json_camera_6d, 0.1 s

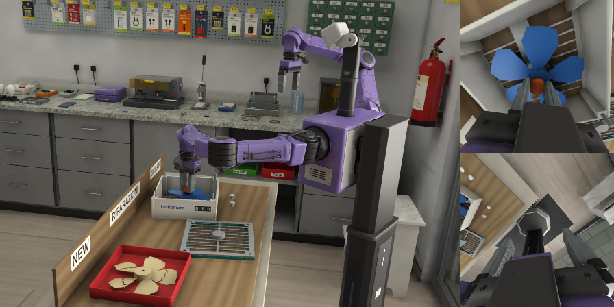R 251 -282 2011, -5 95 31, 66 -20 73, 94. L -168 134 1820, -5 95 31, 85 20 -49, 28. Base. Camera 787, 5 -95 -31
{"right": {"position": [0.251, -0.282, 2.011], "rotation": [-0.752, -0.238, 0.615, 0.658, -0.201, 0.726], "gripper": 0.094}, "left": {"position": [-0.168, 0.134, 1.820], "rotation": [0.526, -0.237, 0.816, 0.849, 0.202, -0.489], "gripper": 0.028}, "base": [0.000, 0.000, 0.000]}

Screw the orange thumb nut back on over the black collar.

{"right": {"position": [0.251, -0.282, 2.012], "rotation": [-0.752, -0.237, 0.615, 0.658, -0.201, 0.726], "gripper": 0.094}, "left": {"position": [-0.168, 0.136, 1.820], "rotation": [0.896, -0.096, 0.433, 0.441, 0.297, -0.847], "gripper": 0.000}, "base": [0.000, 0.000, 0.000]}
